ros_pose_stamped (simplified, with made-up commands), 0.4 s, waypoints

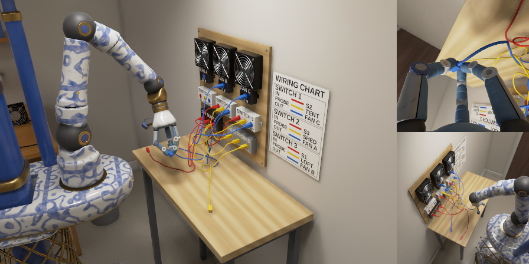R 381 10 139, 10 -44 -89, 96 27 -3, 5, tips 0 -21 145, 3 2 145, -7 1 147. Base. Camera 179 -1123 771, 23 87 -44, 96 -28 -4
pose: {position: {x: 0.3807, y: 0.0104, z: 0.1390}, orientation: {x: 0.584, y: 0.778, z: -0.150, w: 0.176}}
gripper: {position: 0.0049}
thumb: {thumb_x: 0.0000, thumb_y: -0.0209, thumb_z: 0.1449}
index: {index_x: 0.0027, index_y: 0.0020, index_z: 0.1448}
middle: {middle_x: -0.0069, middle_y: 0.0013, middle_z: 0.1467}
base: {forward: 0.0000, left: 0.0000, turn_left: 0.000}

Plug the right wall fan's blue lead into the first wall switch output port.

pose: {position: {x: 0.3824, y: 0.0516, z: 0.1490}, orientation: {x: 0.462, y: 0.856, z: -0.124, w: 0.198}}
gripper: {position: 0.0201}
thumb: {thumb_x: 0.0000, thumb_y: 0.0002, thumb_z: 0.1339}
index: {index_x: -0.0224, index_y: -0.0130, index_z: 0.1217}
middle: {middle_x: 0.0242, middle_y: -0.0137, middle_z: 0.1207}
base: {forward: -0.0001, left: -0.0004, turn_left: 0.000}
